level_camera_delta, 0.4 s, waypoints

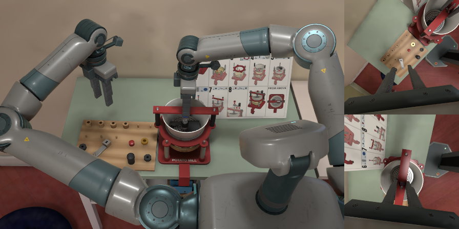R 61 922 813, 0 100 0, -1 0 -100, 30. L -218 863 806, 0 100 0, 76 0 -65, 44. Base. Camera 1131, 1 76 65, 100 -1 0

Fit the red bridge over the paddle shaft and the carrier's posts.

R500507501500501500488 L500500500500501500500 B500500500
